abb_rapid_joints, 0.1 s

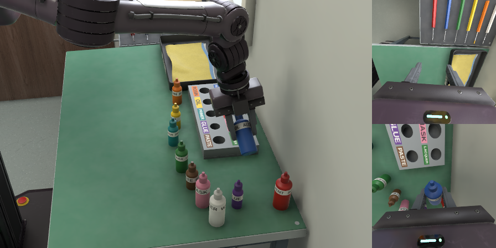R joints 85 39 -103 68 -65 -7 28, 621 -299 917, 20 -7 -98, 98 2 20, 37. L joints 98 86 -115 128 -66 -17 38, 373 332 950, 21 -1 -98, 98 0 21, 60. Torso joints 803. Base. Camera 383 -1126 1610, 10 78 -62, 99 -13 -1
T_ROB_R: MoveAbsJ [85.0,39.2,-103.0,67.6,-65.1,-7.1,28.1], vmax, fine, tool0;
T_ROB_R: g_MoveTo 36.8;
T_ROB_L: MoveAbsJ [98.3,86.5,-115.3,128.0,-66.2,-17.4,38.1], vmax, fine, tool0;
T_ROB_L: g_MoveTo 60.0;
Set_torso [802.5];
Set_base [0.0,0.0,0.0];

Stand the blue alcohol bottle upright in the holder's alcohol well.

T_ROB_R: MoveAbsJ [83.0,41.7,-99.5,69.3,-62.5,-3.9,31.1], vmax, fine, tool0;
T_ROB_R: g_MoveTo 32.1;
Set_base [-0.1,-0.1,0.0];
